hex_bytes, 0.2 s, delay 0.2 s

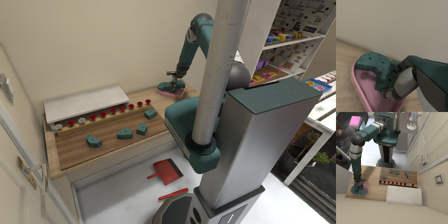R 80 674 1174, -10 100 -2, -5 1 100, 29, tips 15 14 124, 15 75 125, 6 43 71. Base. Camera 734, 3 61 79, 100 -6 0

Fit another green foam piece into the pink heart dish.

8027FD7F8800800800B088007DA8027FD829803800800800800800800
